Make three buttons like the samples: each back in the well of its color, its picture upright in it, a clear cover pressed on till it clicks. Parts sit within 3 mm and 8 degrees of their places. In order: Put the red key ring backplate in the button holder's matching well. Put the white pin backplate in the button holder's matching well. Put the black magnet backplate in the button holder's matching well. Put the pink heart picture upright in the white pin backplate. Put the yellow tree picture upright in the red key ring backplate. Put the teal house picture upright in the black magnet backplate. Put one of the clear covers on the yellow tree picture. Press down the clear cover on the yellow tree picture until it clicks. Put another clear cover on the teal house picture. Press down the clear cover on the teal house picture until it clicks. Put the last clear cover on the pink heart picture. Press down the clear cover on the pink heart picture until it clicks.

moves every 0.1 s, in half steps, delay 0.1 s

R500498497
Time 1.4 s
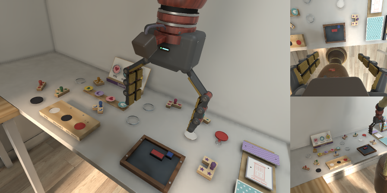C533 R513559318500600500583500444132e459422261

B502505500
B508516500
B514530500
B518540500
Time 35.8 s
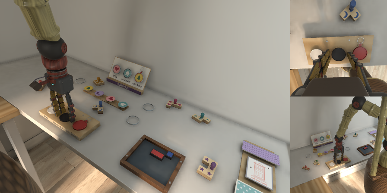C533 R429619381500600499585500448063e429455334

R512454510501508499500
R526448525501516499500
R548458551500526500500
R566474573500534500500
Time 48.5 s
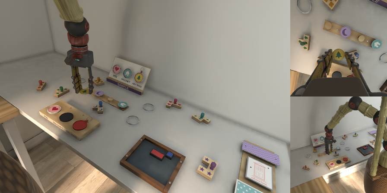C533 R439608410500600501598500481046e434458341

R522496395500520500500
R520496393499520501500
R520498396497520500500
R519502403497520500500
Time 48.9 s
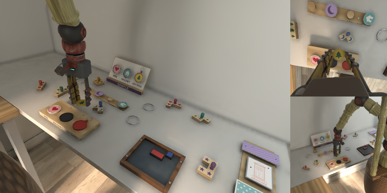C533 R443608387500600501594500466046e437450331

R516508411499520499500
R514516430500520500500
R510524447500518500500
R505528470497516500500
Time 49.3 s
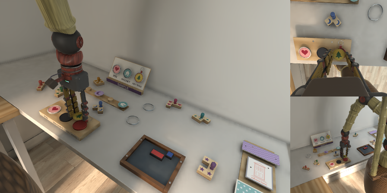C533 R446612372500600501588500452046e439448326

R503524489499512499500
R501514499500506500500
R500506497
hold
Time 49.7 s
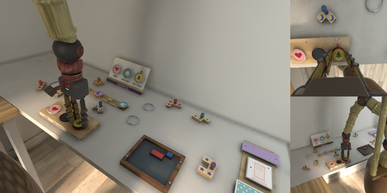C533 R446616371500600500585500447046e439451329

hold
hold
hold
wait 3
R499500499
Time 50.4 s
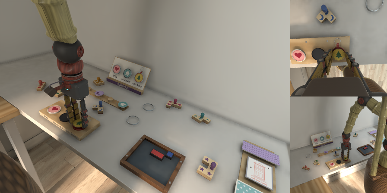C533 R446616371500600500585500447046e439451329

R499504499500500500510
R499504499500500500509
hold
hold
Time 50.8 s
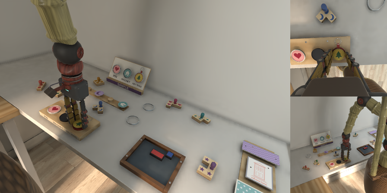C533 R446618371500600499585500447052e439452330

hold
hold
R501496499
hold
hold
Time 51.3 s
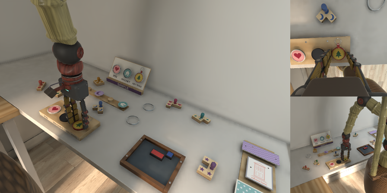C533 R446617371500600500585500447055e439452330

hold
R500484497
R503470500500498500503
R515458513500488500500
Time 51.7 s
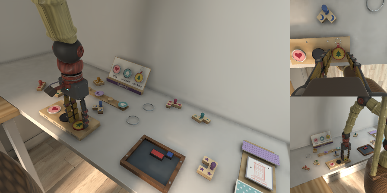C533 R446615371500600500585500448055e439450328

R530456529500474500500
R549468555500456500500
R563482573500444500500
R571492582500440500500
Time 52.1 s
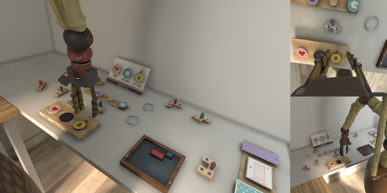C533 R456608382500600500597500476058e444450329

R572496580500438500500
R571496579501438499500
R571496579501438499500
R566500573501438499500
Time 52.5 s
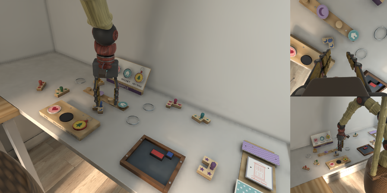C533 R471608400499600499598501522058e452457337

R560508567501438499500
R548518554503440497500
R536526538503442500500
R518526519503452500500
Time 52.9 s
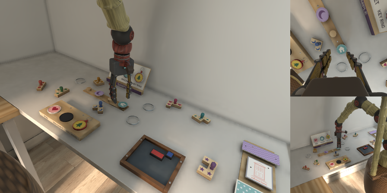C533 R482612413499600499578501562058e458467344

R507522504501464499500
R501512499501480499500
R500506497
hold
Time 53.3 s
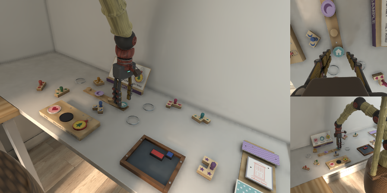C533 R483616414500600500566501575058e459470346

hold
hold
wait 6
R500506500
R499514501
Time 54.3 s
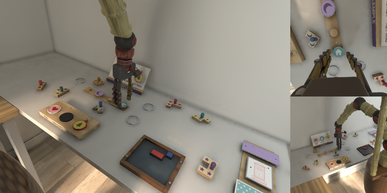C533 R483617414500600500566500575058e459471346

R497516500
R499512499
R500506497
R500502497501500499485
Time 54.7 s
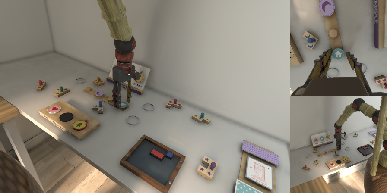C533 R483621414500600500567500575058e460473347

hold
R499496496500500500500
hold
hold
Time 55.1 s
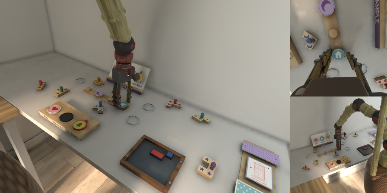C533 R483621414500600500567500575057e459473347

hold
hold
hold
R500498497500500500495
Re505502511
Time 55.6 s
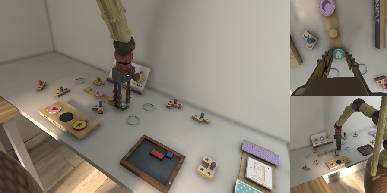C533 R483621414500600500567500575046e459473347

hold
hold
R500484497
R499470496500502500500
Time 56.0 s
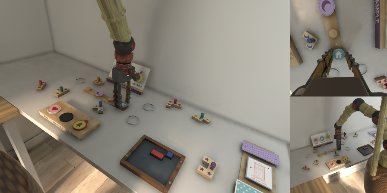C533 R483620414500600500567500575046e459472347

R490452490500510500500
R477442481500522500500
R449448466500538500500
R424464451500548500500
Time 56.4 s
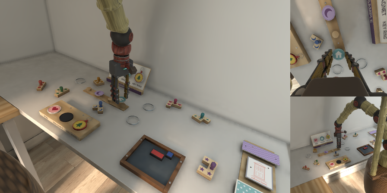C533 R477610410500600500578500563046e455463342

R414482443500552500500
R411492443500552503500
R411498443500552503500
R413498442500552503500
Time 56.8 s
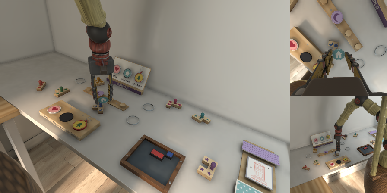C533 R457608399501600500596499528046e444455336

R413496442499552501500
R413496442499554501500
R417500446500554503500
R425508449500552503500
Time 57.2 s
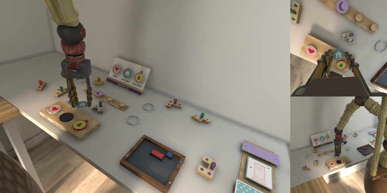C533 R438608387501600500599499488046e434450332

R440518460500552503500
R459526470500552503500
R478526482499542501500
R493522493500530500500
